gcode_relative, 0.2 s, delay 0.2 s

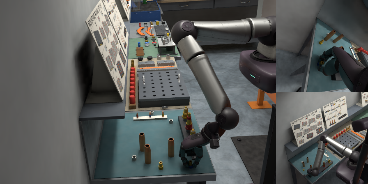R 427 233 16, 0 0 -100, 91 -41 0, 9, tips 14 34 125, 25 59 126, 6 57 125, -10 40 65, -21 39 58. Base. Camera 650 1075 753, -5 -89 -45, -100 8 -6

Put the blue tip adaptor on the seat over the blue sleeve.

G91 G1 X-1.7 Y-8.0 Z16.9 A0.0 B0.1 C12.4 S0.0
M100 (thumb) 0.2 1.3 -0.2
M100 (index) 0.0 -0.9 -0.1
M100 (ring) 0.0 0.0 -1.2
